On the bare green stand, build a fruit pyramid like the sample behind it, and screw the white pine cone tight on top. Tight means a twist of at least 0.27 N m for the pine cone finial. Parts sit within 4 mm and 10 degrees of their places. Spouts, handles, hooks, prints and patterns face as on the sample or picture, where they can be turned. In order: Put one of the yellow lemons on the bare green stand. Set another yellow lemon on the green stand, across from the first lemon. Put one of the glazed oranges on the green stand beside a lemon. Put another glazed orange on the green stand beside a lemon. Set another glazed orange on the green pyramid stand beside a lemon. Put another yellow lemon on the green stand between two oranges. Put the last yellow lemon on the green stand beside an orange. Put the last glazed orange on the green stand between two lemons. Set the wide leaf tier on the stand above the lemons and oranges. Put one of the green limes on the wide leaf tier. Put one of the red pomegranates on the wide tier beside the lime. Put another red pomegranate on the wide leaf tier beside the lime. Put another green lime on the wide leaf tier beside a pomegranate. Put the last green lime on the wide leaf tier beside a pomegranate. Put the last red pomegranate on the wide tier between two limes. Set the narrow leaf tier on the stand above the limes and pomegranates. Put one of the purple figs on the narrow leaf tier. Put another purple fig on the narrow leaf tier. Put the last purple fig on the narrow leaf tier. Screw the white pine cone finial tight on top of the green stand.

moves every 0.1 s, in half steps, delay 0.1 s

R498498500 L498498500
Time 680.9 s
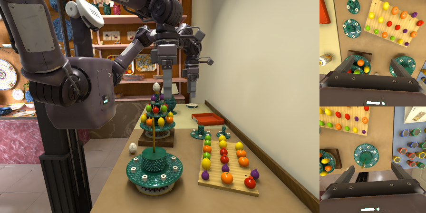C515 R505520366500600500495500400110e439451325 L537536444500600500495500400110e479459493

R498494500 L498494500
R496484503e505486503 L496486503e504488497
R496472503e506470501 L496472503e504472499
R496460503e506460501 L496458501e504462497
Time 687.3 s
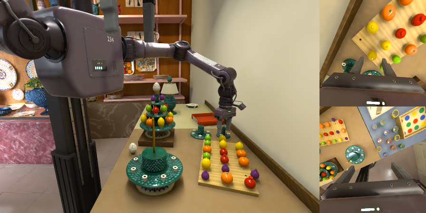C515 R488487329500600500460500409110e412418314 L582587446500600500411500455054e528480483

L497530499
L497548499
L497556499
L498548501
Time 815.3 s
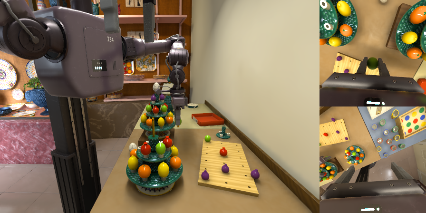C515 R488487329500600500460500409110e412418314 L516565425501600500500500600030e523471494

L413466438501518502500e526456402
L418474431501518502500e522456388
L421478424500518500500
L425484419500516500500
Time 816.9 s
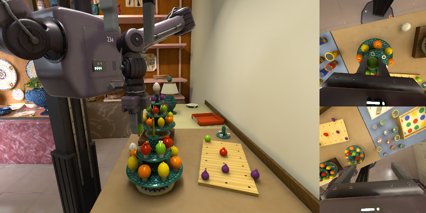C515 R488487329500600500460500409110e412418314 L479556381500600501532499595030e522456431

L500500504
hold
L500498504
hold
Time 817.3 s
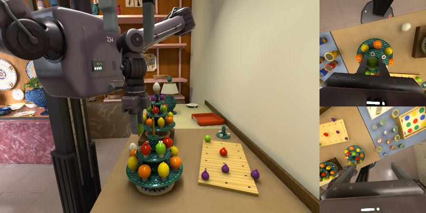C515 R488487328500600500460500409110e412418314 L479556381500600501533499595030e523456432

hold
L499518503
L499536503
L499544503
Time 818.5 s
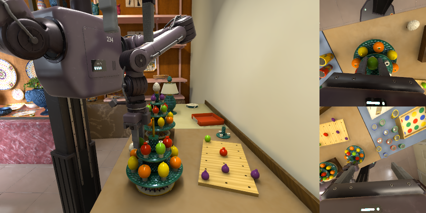C515 R487487329500600500460500409110e412418314 L479570381500600500533499595030e523465428

hold
hold
L499504503500500500511
hold
hold
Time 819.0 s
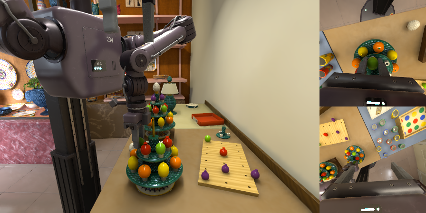C515 R488487328500600500460500409110e412418314 L479570382500600500533500595030e524465428

hold
hold
hold
hold
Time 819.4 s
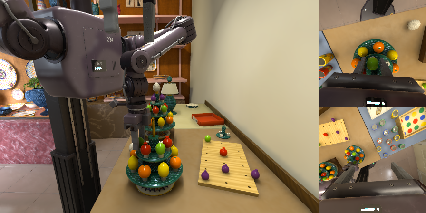C515 R488487328500600500460500409110e412418314 L479570381500600500533500595041e524465428

hold
L499474503
L500450504
L506432517500506500500e503454536
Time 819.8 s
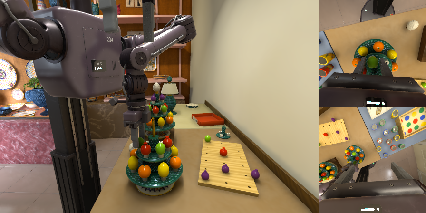C515 R488487328500600500460500409110e412418314 L479566381500600500533500595041e524464429

L516426537500512500500e504444556
L534442559500514500500
L549468576500516500500
L560488583500518500500
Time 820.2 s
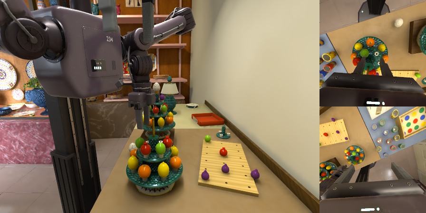C515 R487487328500600500460500409110e412418314 L485553391500600500541500591041e525454441

L566502581500516500509
L569510575502516499500
L570512572502518499500
L572516568500518500500e485510598
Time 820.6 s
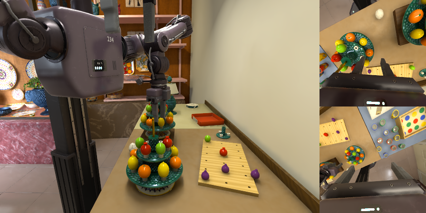C515 R488487329500600500460500409110e412418314 L500554408500600500552500585051e527454466

L575518564500516500500
L580520561501516497500
L581522558501518497500
L581524556502520499500
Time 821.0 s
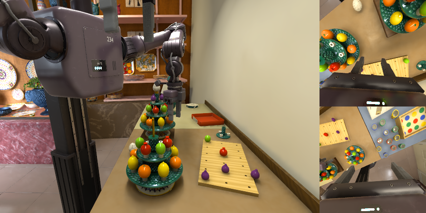C515 R488487329500600500460500409110e412418314 L517558422500600500563500578050e523457487

L582524553500518500500
L583526550500518500500e488530538
L583528547501518497500e494532525
L583530547501518497500e498534515
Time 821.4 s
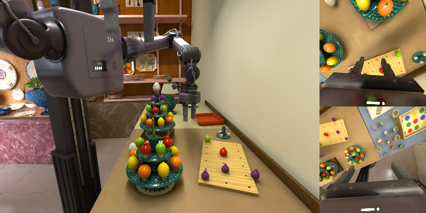C515 R488487329500600500460500409110e412418314 L536564433499600500573501568050e520463498

L582532546500520500500e500530512
L578538546500520500500e506534501
L573546547501518497500e509534495
L563554548501518497500e507534496
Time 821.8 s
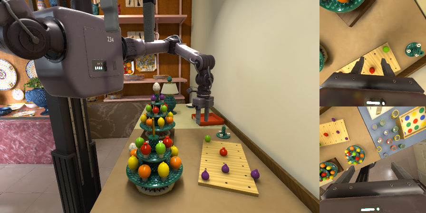C515 R488487329500600500460500409110e412418314 L554573444499600500582501557050e519470501

L548558548499518498500e505532497
L528552542499514498500
L511540529502510499500
L499520514502506499500
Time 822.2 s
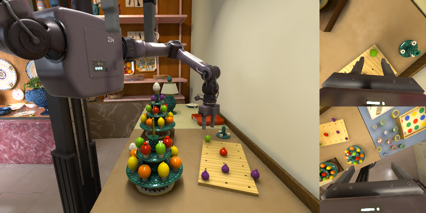C515 R488487329500600500460500409110e412418314 L564585454500600500588500547050e520477501

hold
hold
hold
hold
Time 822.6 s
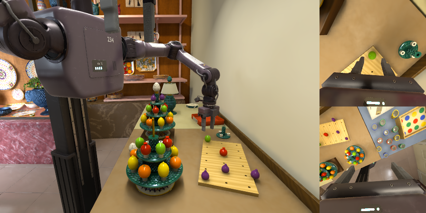C515 R488487329500600500460500409110e412418314 L564587455500600500589500546050e520478500

hold
hold
L496498498
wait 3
L497514499
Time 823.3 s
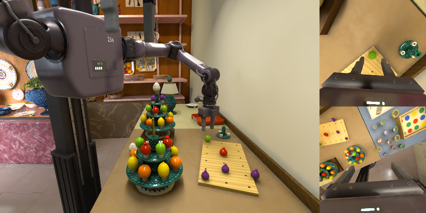C515 R488487329500600500460500409110e412418314 L564587454500600500589500546050e520478500

L497532499
Re506498501 L497552499e509532485
L497560499e508540483
L497552499e507532484
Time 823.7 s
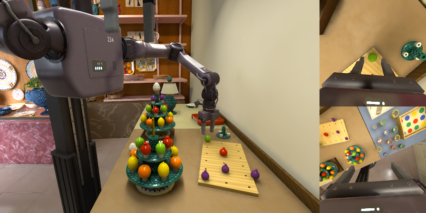C515 R488487329500600500460500409110e412418314 L564594454500600500589500546050e521481498

L499534498e507518484
L497516499e504510491
Le503504493
hold
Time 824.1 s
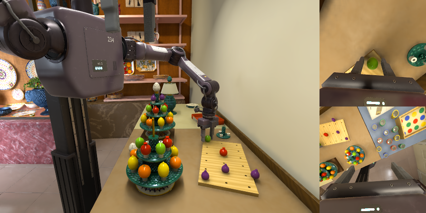C515 R488487329500600500460500409110e412418314 L564603454500600500589500546050e523486496

L497496499499500498460
L497498499500500500460
L500498500500500500460
hold
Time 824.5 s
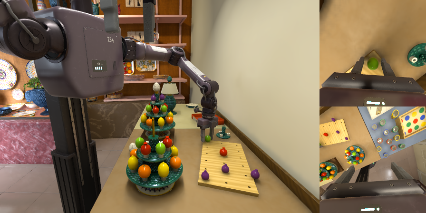C515 R488487329500600500460500409110e412418314 L563602454500600500589500546050e522486496

L497498499500500500460
L496498500500500500490
L497498499500500500490
L497498499500500500490
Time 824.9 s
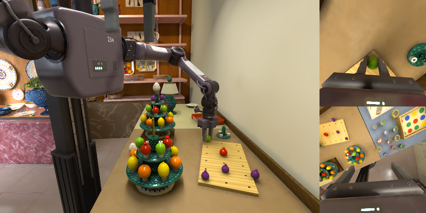C515 R488487329500600500460500409110e412418314 L564603454500600500589500546030e522486496

L497498499500500500490
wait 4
L496476498
L491454494500502500500
L466450472500504500500
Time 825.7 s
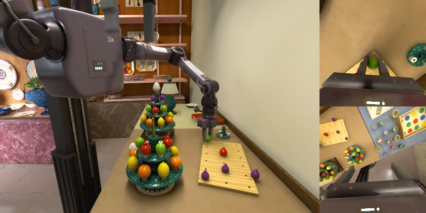C515 R488487329500600500460500409110e412418314 L563601454500600500589500546030e522485497

L440454448500506500500
L427456435500508500500
L428458432500510500500e511484484
L428458432500510500500
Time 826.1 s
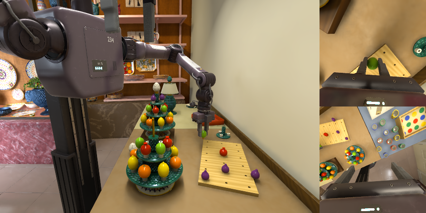C515 R488487329500600500460500409110e412418314 L553591445500600500591500542030e521482499

L429458434500508500500
L428456432500508500500
L429456434501510502500
L429456434501510502500
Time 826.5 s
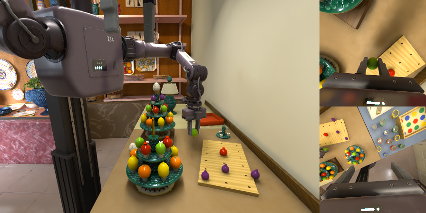C515 R488487329500600500460500409110e412418314 L537581429501600500594499535030e524479494

L429454434500508500500e523482441
L430454435500508500500e522478440
L430454435500508500500e520468429
L430454432498508501500e514452416
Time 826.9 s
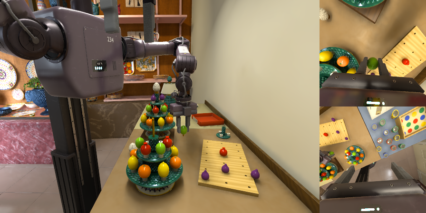C515 R488487329500600500460500409110e412418314 L522571415501600500596499529030e528475483

L430454435498508501500e507442411
L429454438501508502500e503450416
L432454443501508502500e495456419
L444464455500506500500e489458432
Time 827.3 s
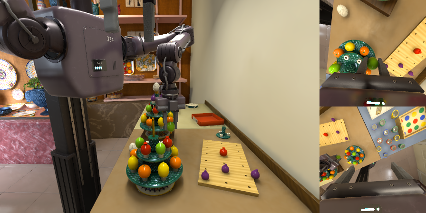C515 R488487329500600500460500409110e412418314 L507561400500600500597500523030e530464464

L461474470500504500500e490468457
L478486488498504501500
hold
hold
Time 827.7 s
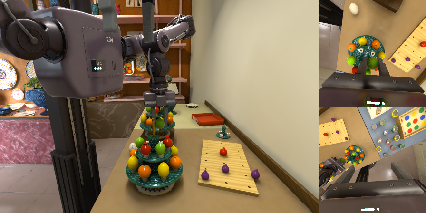C515 R487487328500600500460500409110e412418314 L498555393500600500598500519030e528457453

hold
L498500501
hold
L498508501
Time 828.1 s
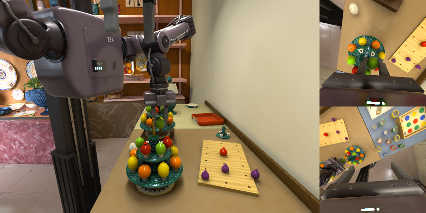C515 R488487329500600500460500409110e412418314 L498556393500600500598500519030e528457454

L499526503
L499540503
L501546502
L501540502
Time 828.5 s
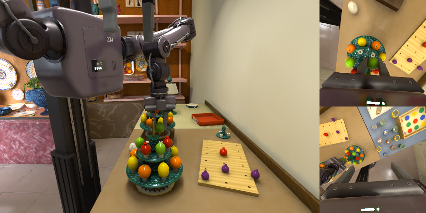C515 R488487329500600500460500409110e412418314 L498561393500600500598500519030e529460452

L498528501
L497520502
L497518502
L498512501
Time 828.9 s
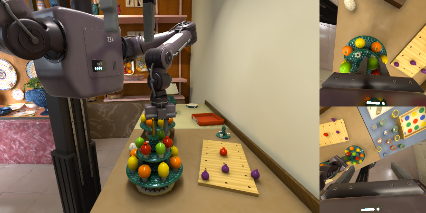C515 R488487329500600500460500409110e412418314 L498568393500600500598500519030e530465450

hold
L499502503
hold
L499502503500498500500
hold
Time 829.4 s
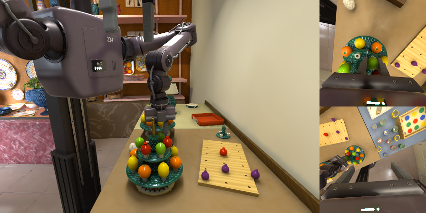C515 R488487329500600500460500409110e412418314 L498570393500600500598500519030e530466450

hold
L498500504
L498498504500500500511
hold
L497498502
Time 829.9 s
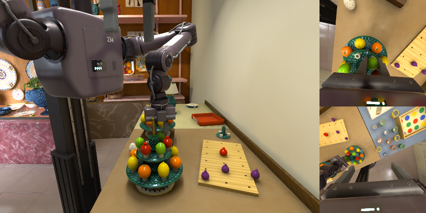C515 R488487328500600500460500409110e412418314 L498570393500600500598500519030e530466450

hold
hold
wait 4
L499500503
L500500504
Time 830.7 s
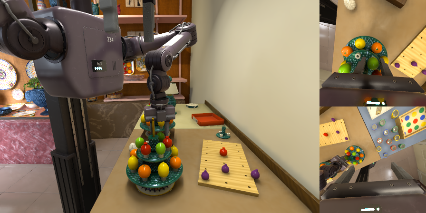C515 R488487329500600500460500409110e412418314 L498570393500600500598500519041e530466450

hold
hold
hold
L498474501
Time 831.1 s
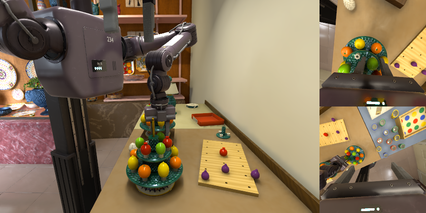C515 R488487329500600500460500409110e412418314 L498570393500600500598500519041e530466450

L502448503
L529444508500496500500
L558454514500494500500e495470545
L583472520500492500500e496480551
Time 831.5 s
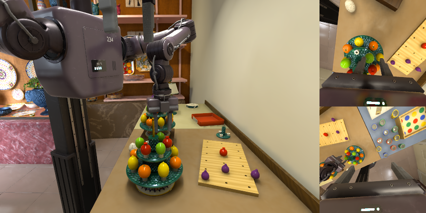C515 R487487328500600500460500409110e412418314 L503560394500600500598500521041e530461454

L599494524500490500500e498496550
L602514529500490500500e500510542
L600528530500490500512e503518531
L594540531500490500500e504522521
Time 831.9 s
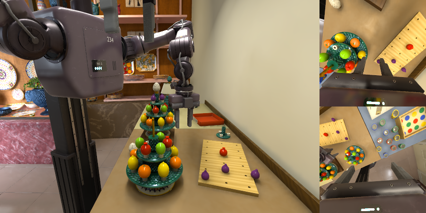C515 R488487329500600500460500409110e412418314 L524560399500600500596500528041e529459465

L590546532499490498500
L584552530499490498500
L584554533501490497500
L583558536502490499500
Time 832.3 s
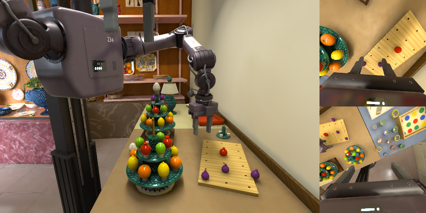C515 R488487329500600500460500409110e412418314 L545571406499600500594501535053e530465470

L582558534500490500500
L581552537499490498500
L577544542499490498500e504544495
L562528537499492498500
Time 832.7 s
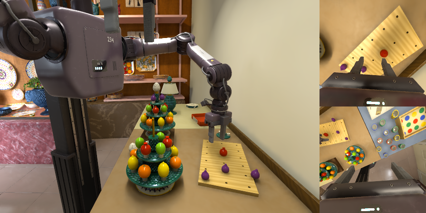C515 R488487329500600500460500409110e412418314 L563584414500600500591500542053e531472468

L544514529499494498500
L523502514
hold
L497498499
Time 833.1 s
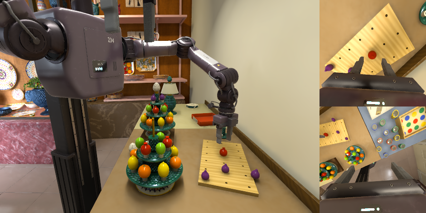C515 R488487329500600500460500409110e412418314 L572587419500600500589500546053e532477469

hold
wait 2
L497498499
hold
hold
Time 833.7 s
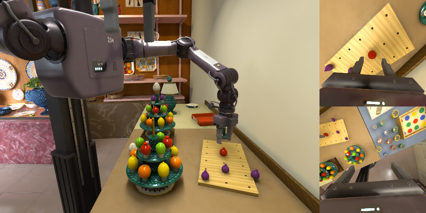C515 R488487329500600500460500409110e412418314 L572587419500600500589500546053e532477469

hold
L497514499
L497534499
L496554500
L496564500
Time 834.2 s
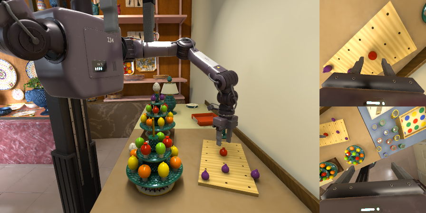C515 R488487329500600500460500409110e412418314 L572591419500600500589500546053e532479467

L498554501e498548482
L498536501e496540490
L497516502
L497504502
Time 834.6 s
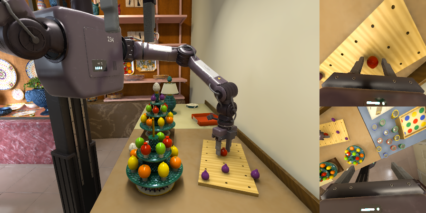C515 R488487329500600500460500409110e412418314 L572602418500600500589500546053e532488465

L498498501
L497498499500500500460
L497498499500500500460
L498498501500500500460
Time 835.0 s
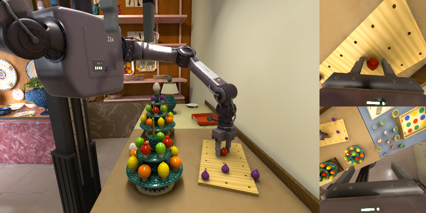C515 R488487329500600500460500409110e412418314 L572603419500600500589500546053e532489465

hold
hold
L498498501500500500460
hold
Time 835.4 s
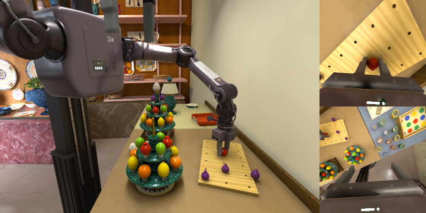C515 R488487329500600500460500409110e412418314 L572603419500600500589500546034e532489465

hold
hold
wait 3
L496474500
L486448497
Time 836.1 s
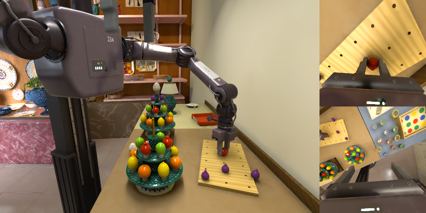C515 R488487329500600500460500409110e412418314 L572603419500600500589500545032e532489464

L459434487500498500500
L431430479
L417428476500498500500
L415430472
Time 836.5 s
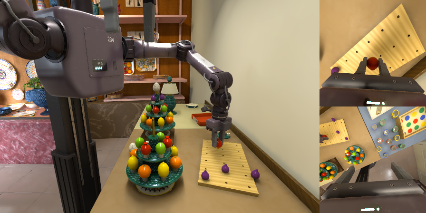C515 R488487329500600500460500409110e412418314 L561588415501600499589500546032e531481471

L415432472501498502500
L413434473501496502500
L413436473
L412438472e499470484
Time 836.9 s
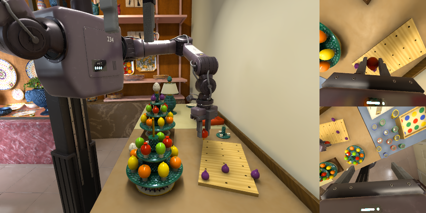C515 R488487329500600500460500409110e412418314 L543573409500600500588500548032e530475476

L409440471501498502500e499458472
L405442471e498450466
L403446473500498500500e494444459
L403452473500498500500e493452455
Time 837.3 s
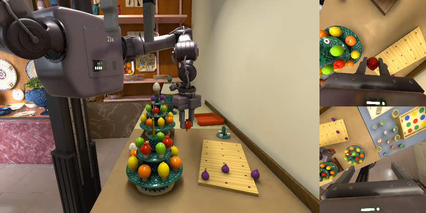C515 R488487329500600500460500409110e412418314 L523560403500600500587500549032e530466472

L401460472e493458446
L398468471501498502500e490458438
L394486473e492476430
L398504478498498501500e493496427
